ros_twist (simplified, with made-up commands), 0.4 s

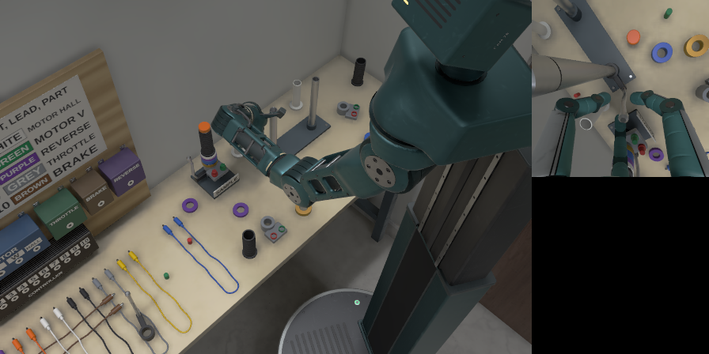R 212 -480 133, -21 -12 -97, 57 79 -22, 35, tips 0 -25 152, 22 13 152, -22 13 152. Base. Camera 418 460 1338, -14 -56 -82, -97 25 -1

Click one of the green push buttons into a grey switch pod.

twist: {linear: {x: 0.008, y: 0.004, z: 0.041}, angular: {x: 0.00, y: 0.00, z: 0.00}}
gripper: {position: 0.034}
thumb: {thumb_x: 0.000, thumb_y: 0.004, thumb_z: 0.001}
index: {index_x: -0.003, index_y: -0.002, index_z: 0.000}
middle: {middle_x: 0.003, middle_y: -0.001, middle_z: 0.000}
cmd_vel: {linear: {x: 0.000, y: 0.000}, angular: {z: 0.000}}
